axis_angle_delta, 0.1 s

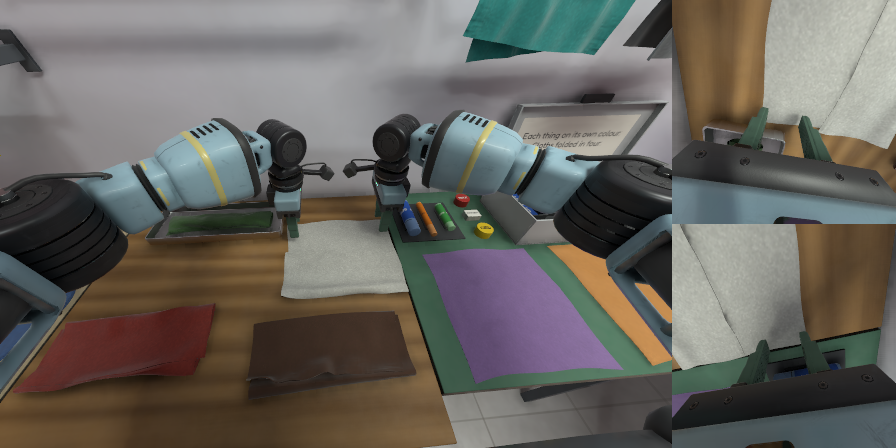R 624 -155 816, -1 0 -100, 100 -2 -1, 43. L 626 60 813, 0 1 -100, -100 1 1, 44. Base. Head -5 45. Camera 226 -7 1210, 70 -6 -71, -9 -100 0

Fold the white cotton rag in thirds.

right position: 0.4 0.0 -0.8; rotation: -0.03 -0.90 -0.44 0.2
left position: 0.2 0.0 -0.8; rotation: 0.02 -0.98 0.18 0.2
base: 0.0 0.0 0.0
